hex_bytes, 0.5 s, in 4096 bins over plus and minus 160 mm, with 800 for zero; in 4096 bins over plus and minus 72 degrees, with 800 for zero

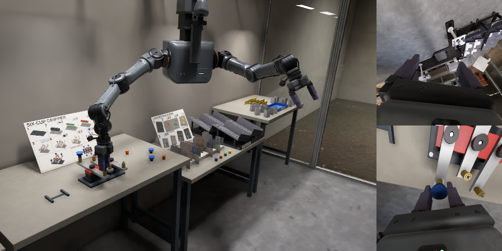R -394 679 1353, 0 100 0, 26 0 96, 38. L 591 300 1378, 50 83 -27, 83 -36 42, 94. Base. Camera 1658, 2 31 95, 100 -5 0

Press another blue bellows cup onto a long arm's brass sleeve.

7FE8067EB800800800B73800800800800800800000800800800
